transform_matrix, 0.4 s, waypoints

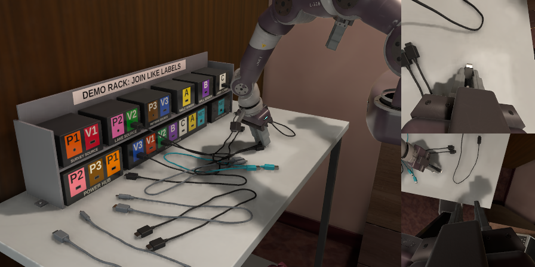R 333 -300 292, 27 11 -96, 35 -94 -1, 29. L 453 -76 17, -15 -40 -90, -93 36 0, 19. Base. Camera 38 977 490, 48 -79 -38, -85 -52 1
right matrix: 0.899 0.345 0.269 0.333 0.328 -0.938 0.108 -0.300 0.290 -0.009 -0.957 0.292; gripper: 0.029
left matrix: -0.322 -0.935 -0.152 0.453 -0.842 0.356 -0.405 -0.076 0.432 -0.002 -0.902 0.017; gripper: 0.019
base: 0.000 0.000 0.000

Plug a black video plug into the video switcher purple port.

right matrix: 0.899 0.345 0.268 0.333 0.328 -0.938 0.108 -0.300 0.289 -0.009 -0.957 0.293
left matrix: -0.008 -1.000 -0.004 0.452 -0.945 0.009 -0.326 0.005 0.326 0.001 -0.946 0.040; gripper: 0.000
